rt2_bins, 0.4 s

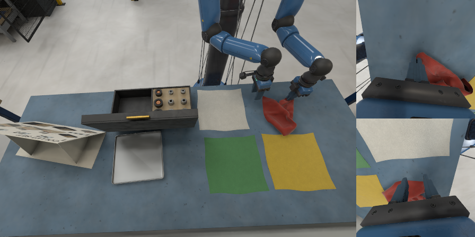R 439 45 102, 7 12 -99, -100 0 -7, 40. L 435 263 30, 0 0 -100, 100 1 0, 2. Base. Camera 896 -363 788, -46 0 -89, 8 100 -4

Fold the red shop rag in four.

0 128 128 128 128 128 128 147 129 137 129 128 128 128 247 128 128 128
